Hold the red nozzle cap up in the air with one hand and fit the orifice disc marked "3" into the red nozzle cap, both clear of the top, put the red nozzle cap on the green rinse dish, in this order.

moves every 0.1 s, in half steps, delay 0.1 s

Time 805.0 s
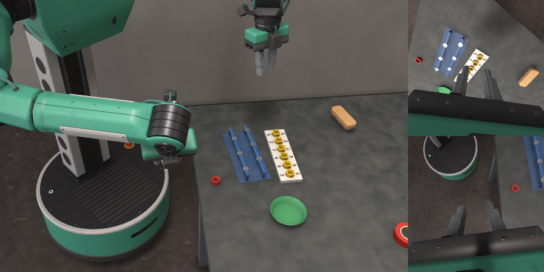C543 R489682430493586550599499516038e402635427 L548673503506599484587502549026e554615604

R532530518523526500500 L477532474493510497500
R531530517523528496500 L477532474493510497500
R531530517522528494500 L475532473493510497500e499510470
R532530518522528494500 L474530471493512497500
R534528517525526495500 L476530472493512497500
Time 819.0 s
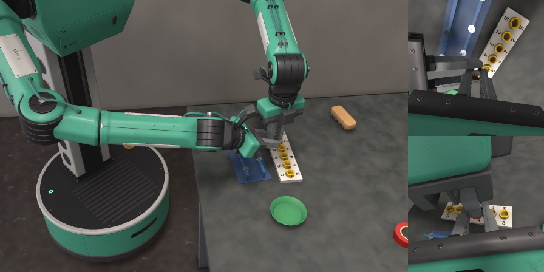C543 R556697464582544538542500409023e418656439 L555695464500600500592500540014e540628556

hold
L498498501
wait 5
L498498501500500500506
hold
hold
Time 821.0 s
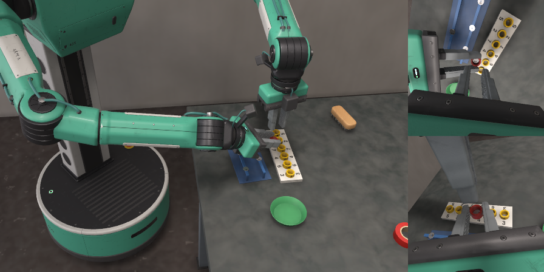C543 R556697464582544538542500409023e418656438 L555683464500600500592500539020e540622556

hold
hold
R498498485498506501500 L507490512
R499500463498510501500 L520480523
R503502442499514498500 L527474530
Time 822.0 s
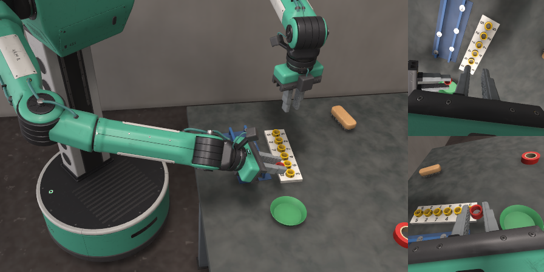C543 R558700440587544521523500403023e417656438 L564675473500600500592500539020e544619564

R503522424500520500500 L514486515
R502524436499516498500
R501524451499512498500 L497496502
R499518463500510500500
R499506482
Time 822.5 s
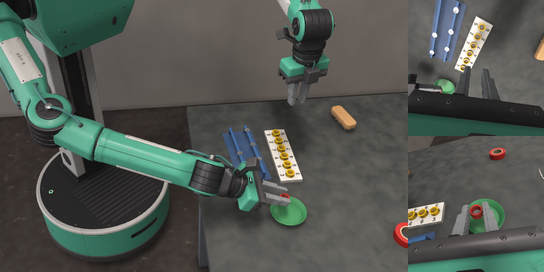C543 R559707421590544507508500400023e421662442 L567673476500600500592500539020e545617567

hold
hold
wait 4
R497494502
hold
hold
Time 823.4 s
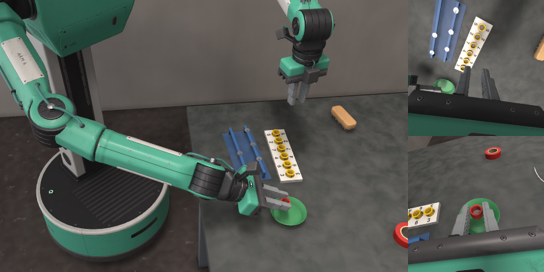C543 R559707421590544507508500400023e421662442 L567673476500600500592500539020e545617567

hold
R513512502
R527526503
R526534505
R514528503
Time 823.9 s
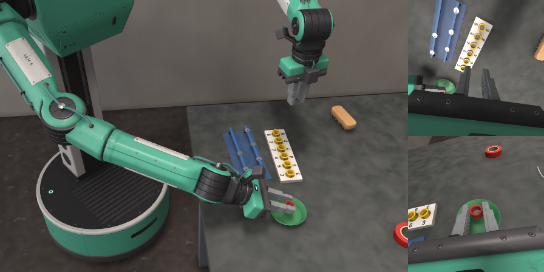C543 R564712421590544507508500400023e429666450 L567673476500600500592500539020e545617567

R502522503
R497514502
R494510501
R495506503 L498498501
R495502503
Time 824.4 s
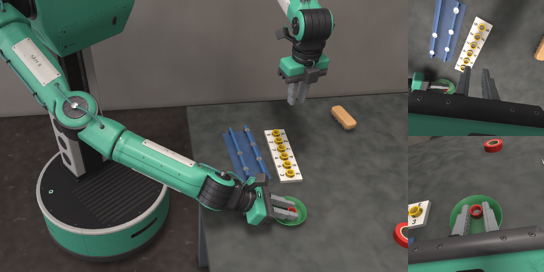C543 R564716421590544507508500400023e432668454 L567673476500600500592500539020e545617567

hold
hold
R495502503500500500509
hold
hold
hold
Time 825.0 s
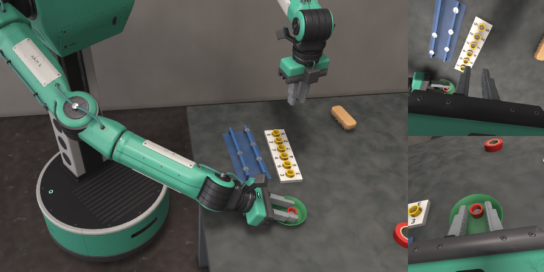C543 R564717421590543507508500400032e432669454 L567673476500600500592500539020e545617567

R492490502
R489478502
R484460500
R475446501
R462436499
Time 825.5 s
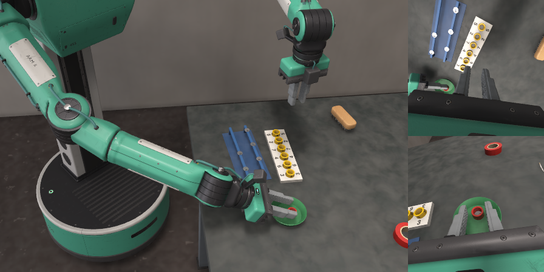C543 R563712421590544507507500400032e428667450 L567673476500600500592500539020e545617567

R451430499e443444439
R448434498501498502500
R453444500
R469462502
hold
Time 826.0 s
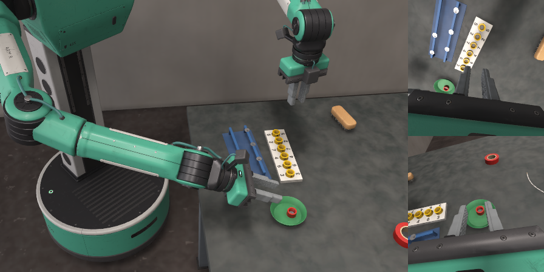C543 R551696420590544507508500400032e413652434 L567673476500600500592500539020e545617567

hold
R498498504
hold
R497496502
hold
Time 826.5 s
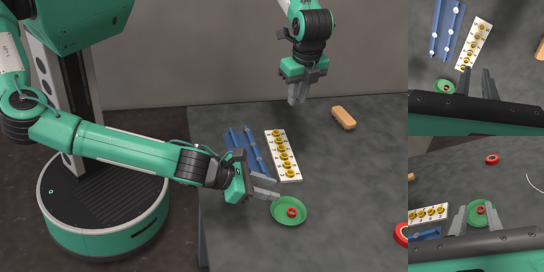C543 R550695420589544507508500400032e411650433 L567673476500600500592500539020e545617567

hold
hold
hold
hold
hold
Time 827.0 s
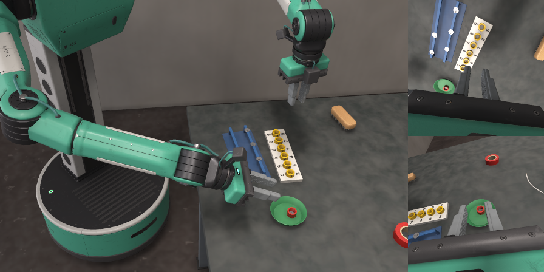C543 R550696420589544507508500400032e411651433 L567673476500600500592500539020e545617567

hold
hold
hold
hold
hold
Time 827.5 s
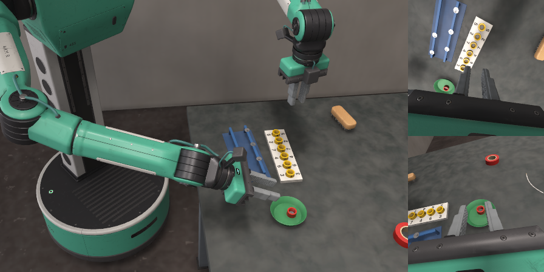C543 R550696420589544507508500400032e411651433 L567673476500600500592500539020e545617567

done
